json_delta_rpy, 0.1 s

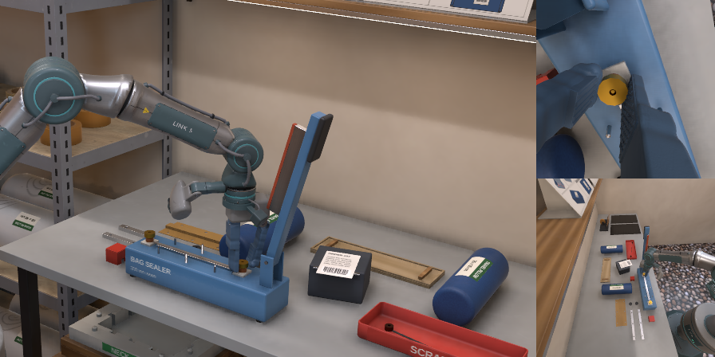R 372 -522 93, 0 0 -100, -59 81 0, 22. Base. Camera -1102 -1032 854, 90 28 -34, 31 -95 4

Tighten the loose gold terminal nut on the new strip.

{"arm": {"position": {"x": 2.6, "y": 0.6, "z": 0.4}, "rotation": {"roll": 0.0, "pitch": 0.0, "yaw": -11.5}, "grip": 0.00}}
